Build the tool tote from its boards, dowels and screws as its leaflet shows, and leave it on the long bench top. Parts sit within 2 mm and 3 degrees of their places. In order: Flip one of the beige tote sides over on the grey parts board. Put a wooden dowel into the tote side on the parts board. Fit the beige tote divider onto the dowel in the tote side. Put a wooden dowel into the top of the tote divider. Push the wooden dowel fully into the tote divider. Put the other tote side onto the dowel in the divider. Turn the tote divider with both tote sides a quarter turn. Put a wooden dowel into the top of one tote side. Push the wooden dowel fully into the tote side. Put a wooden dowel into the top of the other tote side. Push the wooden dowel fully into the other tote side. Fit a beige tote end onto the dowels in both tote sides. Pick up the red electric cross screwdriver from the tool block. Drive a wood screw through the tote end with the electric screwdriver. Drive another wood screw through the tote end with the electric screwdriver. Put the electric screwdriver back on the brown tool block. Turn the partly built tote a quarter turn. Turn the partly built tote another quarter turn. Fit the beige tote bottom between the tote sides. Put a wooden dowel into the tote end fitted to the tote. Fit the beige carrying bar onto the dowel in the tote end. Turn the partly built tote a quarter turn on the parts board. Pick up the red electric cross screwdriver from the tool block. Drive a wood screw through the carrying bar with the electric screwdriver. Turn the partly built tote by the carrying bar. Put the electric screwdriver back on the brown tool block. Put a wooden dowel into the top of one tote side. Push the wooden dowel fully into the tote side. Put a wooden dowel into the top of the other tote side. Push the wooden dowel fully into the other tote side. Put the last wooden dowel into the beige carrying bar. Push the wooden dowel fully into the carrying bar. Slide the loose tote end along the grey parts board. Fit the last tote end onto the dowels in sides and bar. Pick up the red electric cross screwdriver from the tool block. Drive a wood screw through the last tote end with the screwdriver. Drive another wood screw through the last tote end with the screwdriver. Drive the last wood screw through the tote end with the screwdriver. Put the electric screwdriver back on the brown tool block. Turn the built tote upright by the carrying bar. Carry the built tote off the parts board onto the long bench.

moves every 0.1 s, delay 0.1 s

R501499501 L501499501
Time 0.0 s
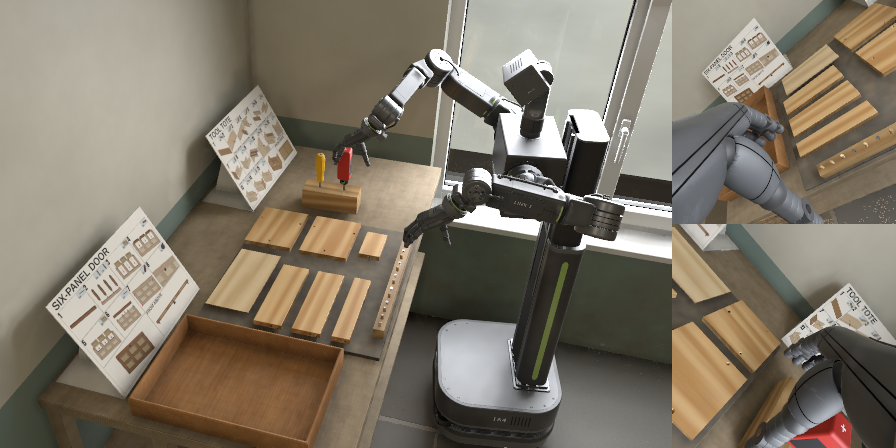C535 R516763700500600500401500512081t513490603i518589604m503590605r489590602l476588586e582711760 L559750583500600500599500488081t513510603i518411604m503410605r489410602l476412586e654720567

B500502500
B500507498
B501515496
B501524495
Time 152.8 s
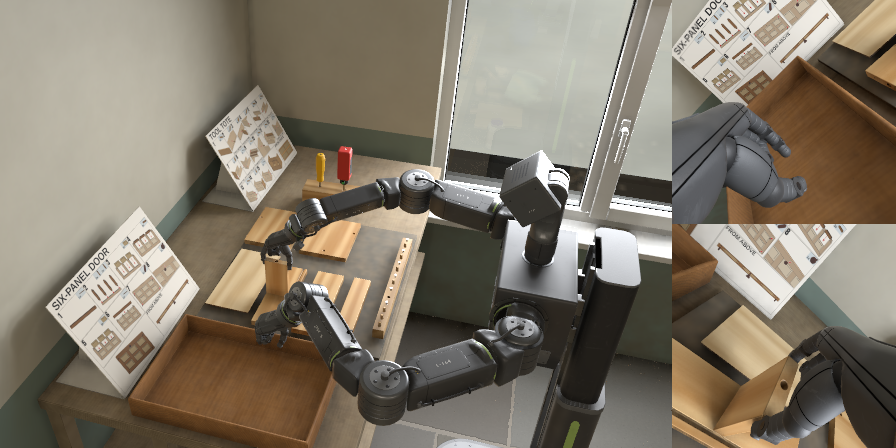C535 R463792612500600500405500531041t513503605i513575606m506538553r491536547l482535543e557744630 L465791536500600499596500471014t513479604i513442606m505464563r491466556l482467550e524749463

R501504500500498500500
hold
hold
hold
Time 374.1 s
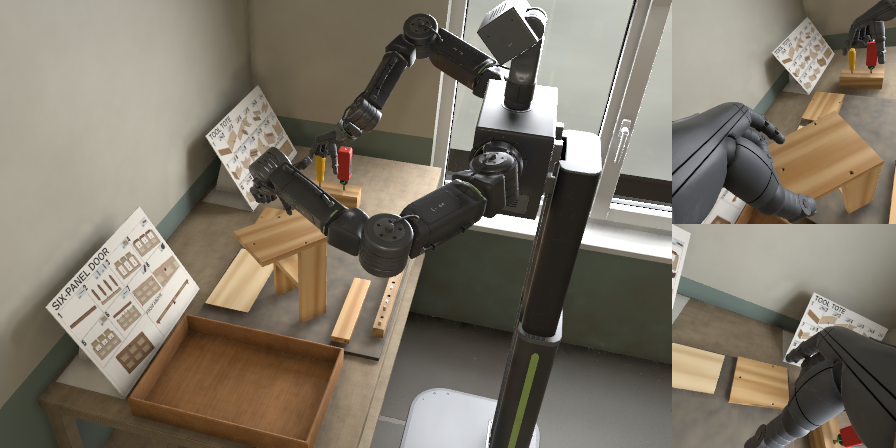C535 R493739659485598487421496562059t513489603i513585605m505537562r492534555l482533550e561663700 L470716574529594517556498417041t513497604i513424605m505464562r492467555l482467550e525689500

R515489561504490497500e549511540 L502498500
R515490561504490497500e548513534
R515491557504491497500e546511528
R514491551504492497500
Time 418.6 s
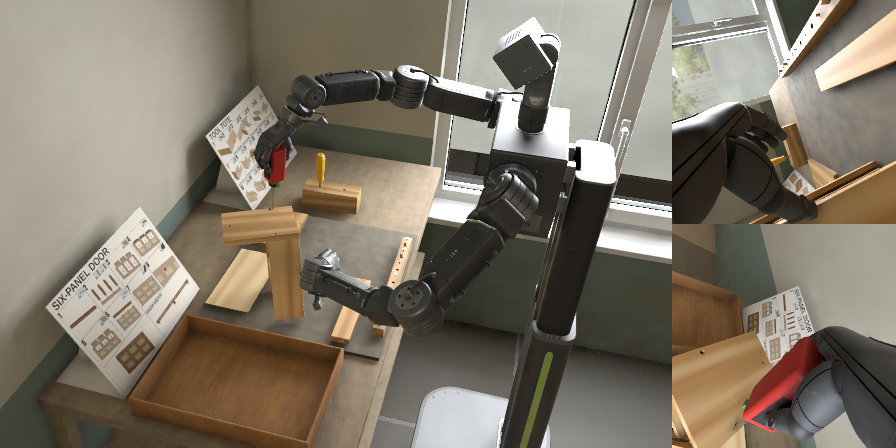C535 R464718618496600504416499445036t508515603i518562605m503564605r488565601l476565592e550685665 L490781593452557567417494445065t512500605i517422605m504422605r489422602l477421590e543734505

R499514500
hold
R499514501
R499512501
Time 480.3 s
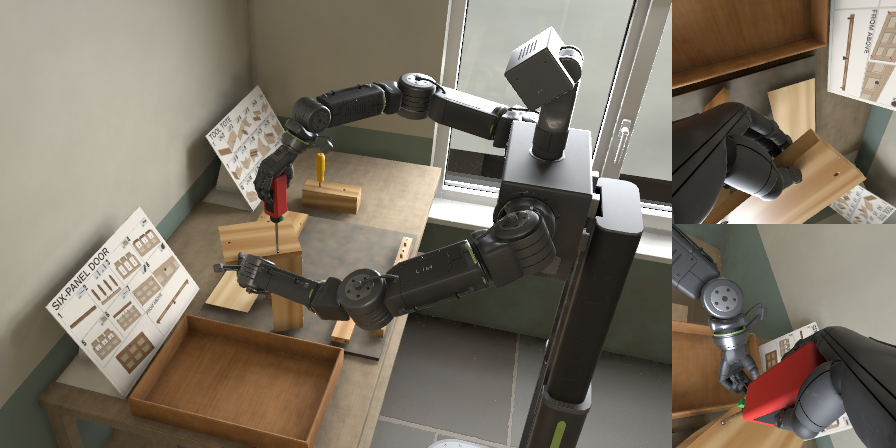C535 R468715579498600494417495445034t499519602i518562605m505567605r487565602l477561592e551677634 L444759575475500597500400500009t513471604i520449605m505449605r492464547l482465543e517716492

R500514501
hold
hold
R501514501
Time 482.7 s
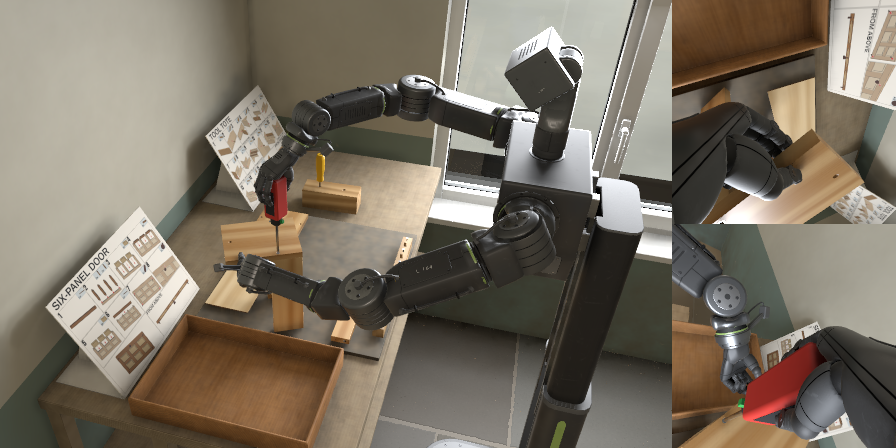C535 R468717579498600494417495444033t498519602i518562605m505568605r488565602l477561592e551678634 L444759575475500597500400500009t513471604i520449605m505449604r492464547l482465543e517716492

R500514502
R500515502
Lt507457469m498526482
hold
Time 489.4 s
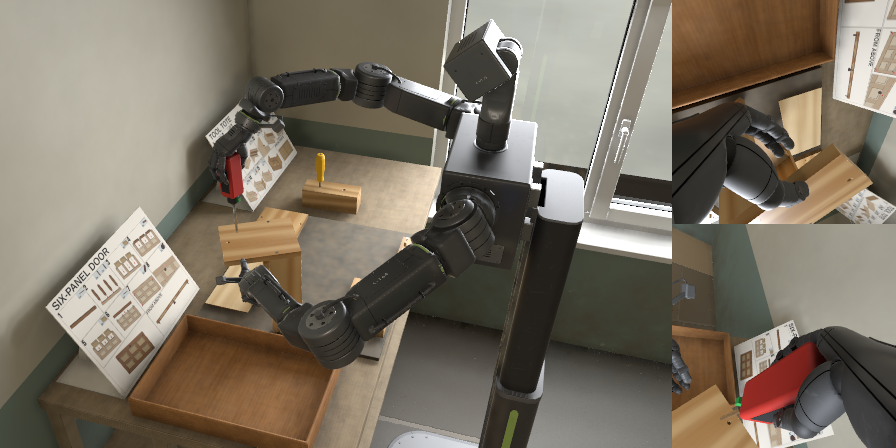C535 R441706587499600495416496445033t500519602i524561605m508567606r490565603l477561592e524673641 L447758564475500597500400500034t513484604i520438606m506437605r492466555l482467550e500711464

Rt516547473m496480494
hold
Rt516546475i492473489
hold
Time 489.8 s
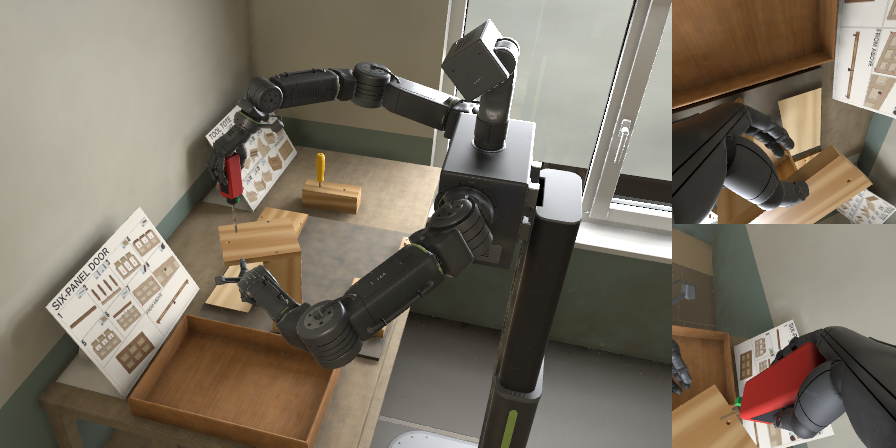C535 R441706587499600495416497446033t500519602i524561605m508567606r490565603l477561592e524673641 L447759564475500597500400500034t513484604i520438606m506437605r492466555l482467550e500711464

hold
R504499507500501500500t517547473
R509498515500503500500t517548472r503490498
R516498529500506500500
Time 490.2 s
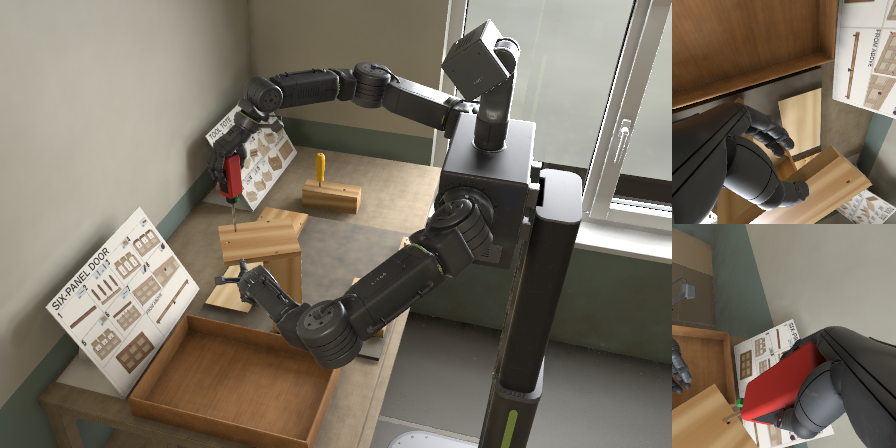C535 R441706588499600495416497446034t500519602i519562605m506567606r488565603l477561592e524673641 L447759564475500597500400500034t513484604i520438606m506437605r492466555l482467550e500711464

R522497541500508500500
R527498552500510500500
R529498557500511500500e535498540
R530499560500511500500
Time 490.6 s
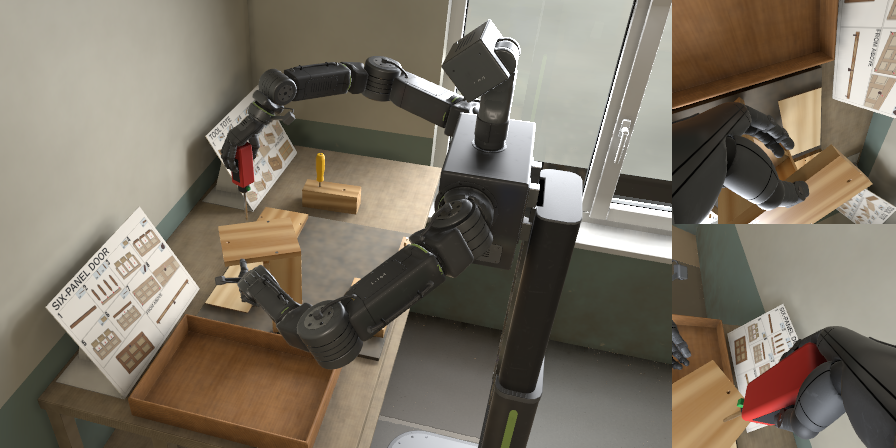C535 R448706602498600495411496454033t499519602i519562605m506567606r488565603l477561592e531673652 L447759564475500597500400500034t513484604i520438606m506437605r492466555l482467550e500711464

R531498561500511500500
R531498561500512500500
R531498561500512500500
R531499561500512499500e541503526
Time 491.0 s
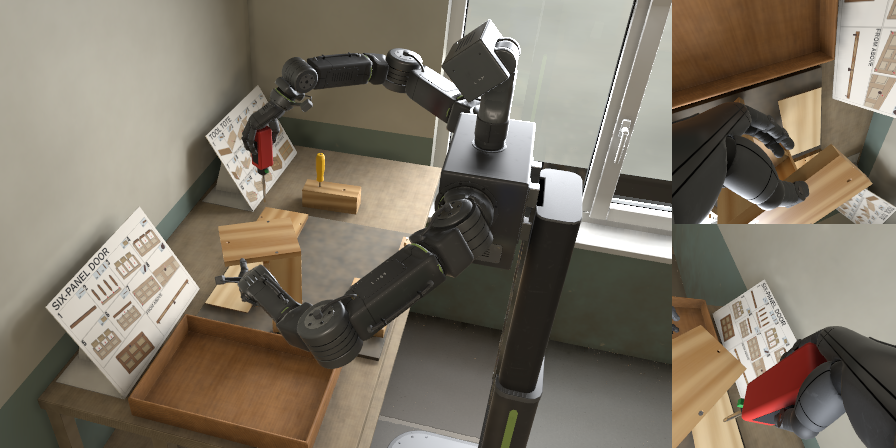C535 R457706620497600495406496465033t499519602i519562605m506567606r488565603l477561592e546673665 L447759564475500597500400500034t513484604i520438606m506437605r492466555l482467550e500711464

R531499561501512499500e540501522
R531499560501512499500e540501519
R531499560501512500500e541503517
R530498560500512500500
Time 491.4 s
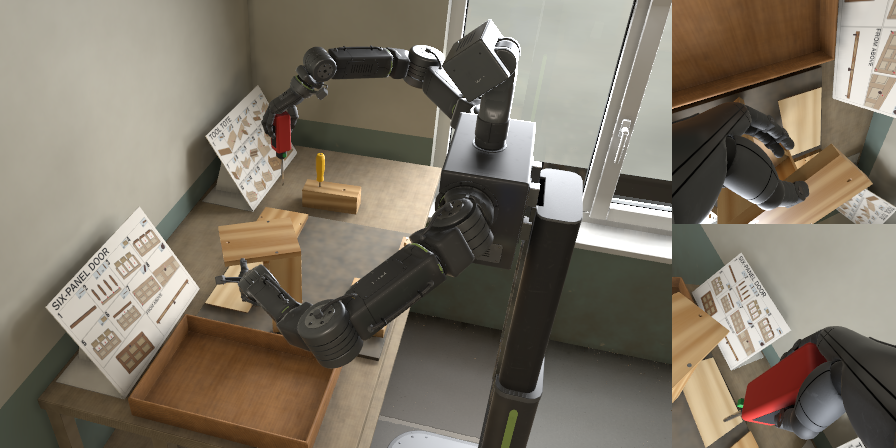C535 R468706643497600496402496481033t499519602i519562605m506567606r488565603l477561592e561674674 L447759564475500597500400500034t513484604i520438606m506437605r492466555l482467550e500711464

R530498560500512500500
R530498560500512499500
R530498559501512499500
R530498559501512499500
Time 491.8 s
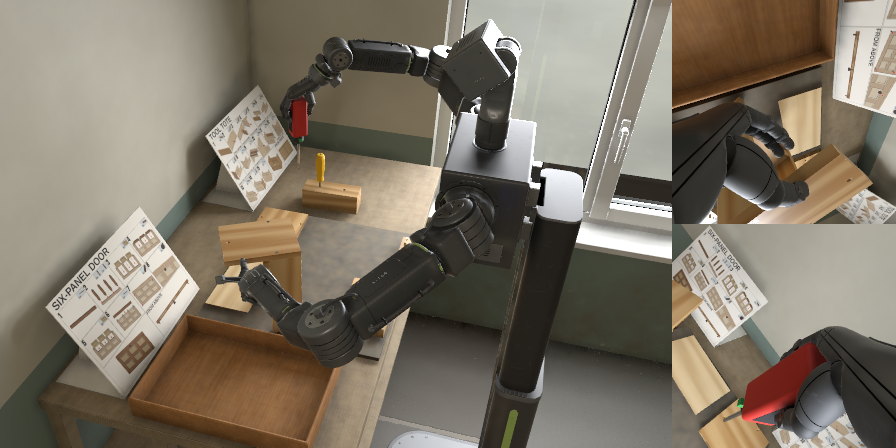C535 R479706664497600496400496495033t499519602i519562605m506567606r488565603l477561592e575676679 L447759564475500597500400500034t513484604i520438606m506437605r492466555l482467550e500711464

R530498559501512500500
R530498559500512500500
R530498559500512500500
R530499558500512500500
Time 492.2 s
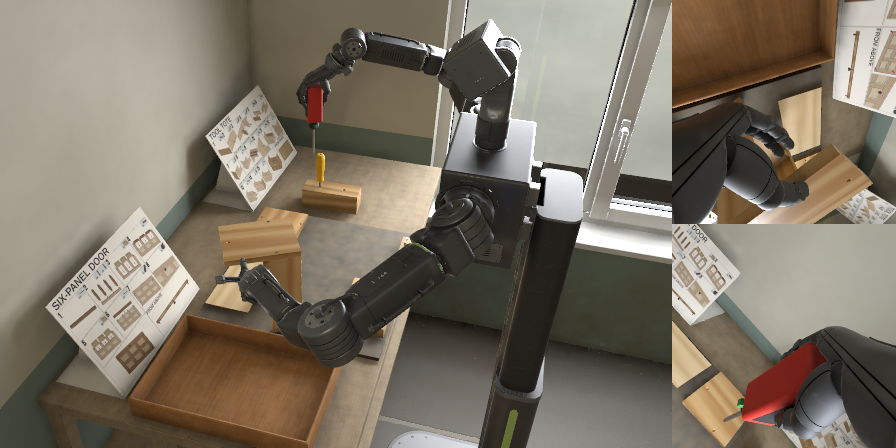C535 R489706685496600496401497509033t499519602i519562605m506567606r488565603l477561592e586678680 L447759565475500597500400500034t513484604i520438606m506437605r492466555l482467550e500711464

R530499558501511500500
R528504555501511500500
R526511550501510500500
R522524542501509500500
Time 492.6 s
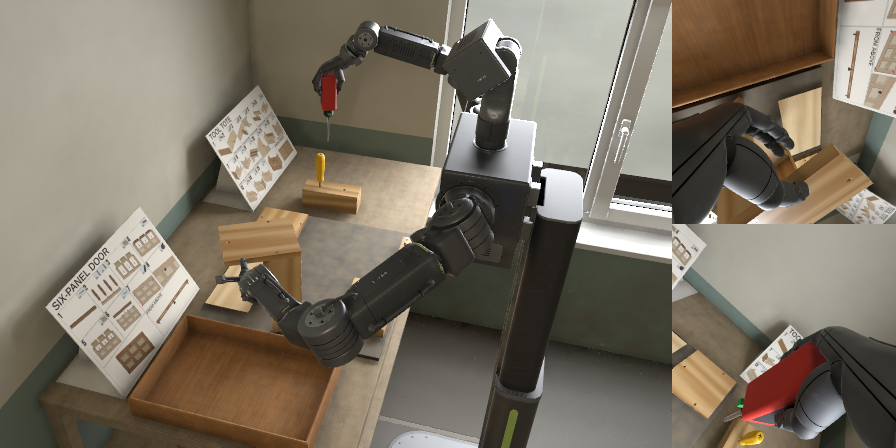C535 R499708705496600497403497523033t499519602i519562605m506567606r488565603l477561592e593680680 L447759565475500597500400500034t513484604i520438606m506437605r492466555l482467550e500711464

R518536534501507500500
R515548526501506500500
R513556522501505500500
R511560519501505500500
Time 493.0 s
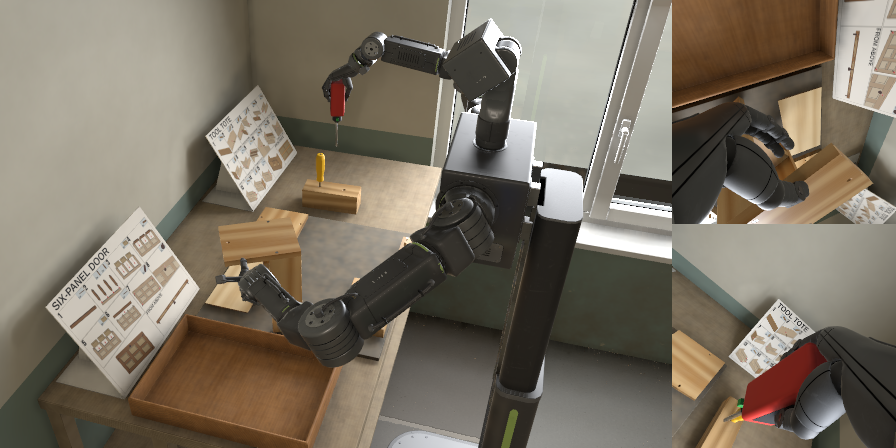C535 R505721718496600497405497531033t499519602i519562605m506567606r488565603l477561592e596682680 L447759565475500597500400500034t513484604i520438606m506437605r492466555l482467550e500711464

R511561518501504500500e494508501
R510561518500504500500e490508501
R510560518500504500500
R509556516501504500500
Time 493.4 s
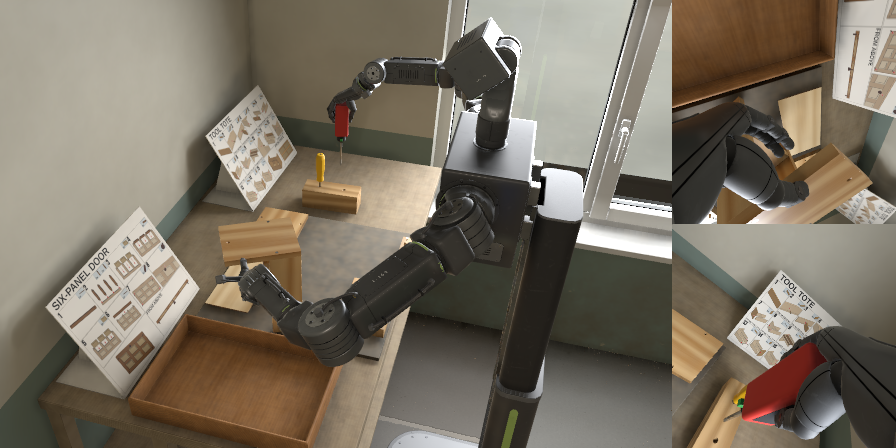C535 R508742725496600497407497536033t499519602i519562605m506567606r488565603l477561592e595685680 L447759565475500597500400500034t513484604i520438606m506437605r492466555l482467550e500711464

R508551512501503500500
R506542507501502500500
R504534503
R502523500
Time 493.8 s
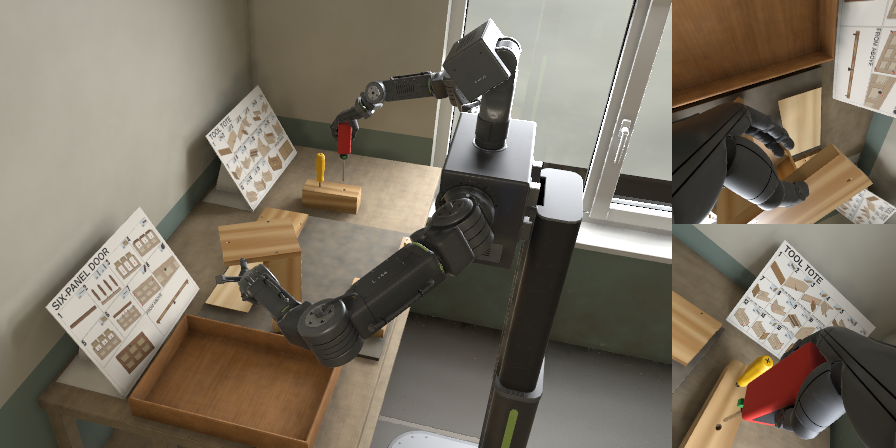C535 R510758730495600498408497539033t499519602i519562605m506567606r488565603l477561592e590690680 L447759565475500597500400500034t513484604i520438606m506437605r492466555l482467550e500711464

R501514498
Rt517548473r504489497
R500500498
hold
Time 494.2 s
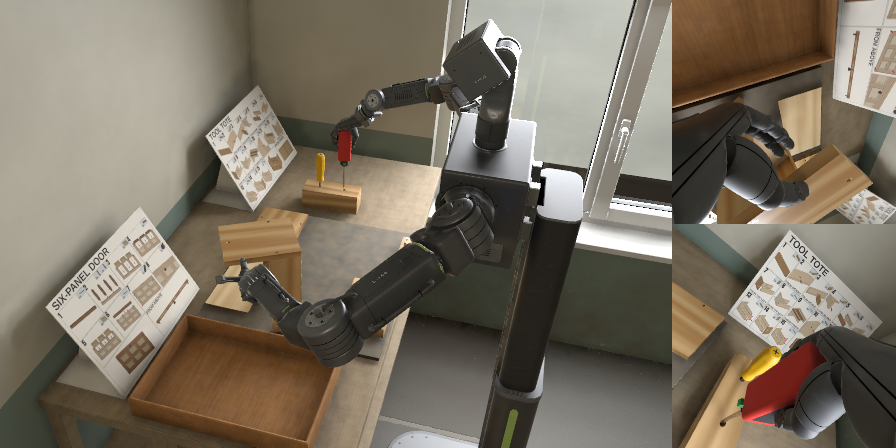C535 R511765730495600498408497539033t499519602i519562605m506567606r488565603l477561592e588693680 L447759565475500597500400500034t513484604i520438606m506437605r492466555l482467550e500711464

hold
R501498498
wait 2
R501497497
R500497496
hold
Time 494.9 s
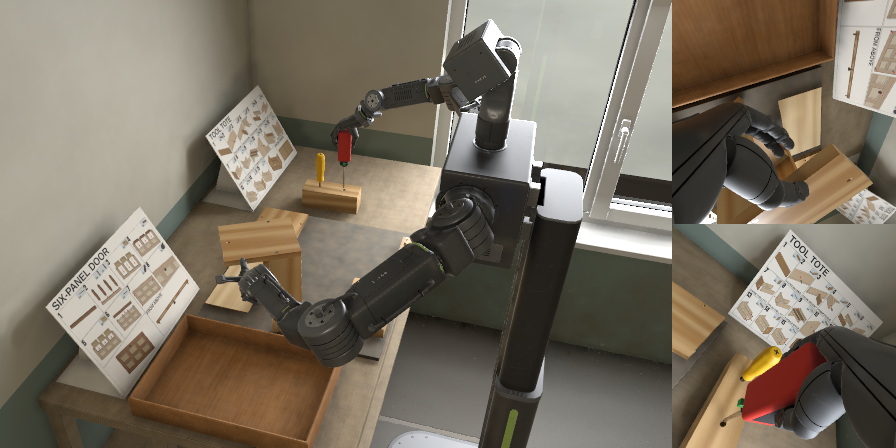C535 R511766730496600498408497539033t499519602i519562605m506567606r488565603l477561592e588693680 L447759565475500597500400500034t513484604i520438606m506437605r492466555l482467550e500711464

hold
hold
R501499498
R502500499501500500500
R503502500
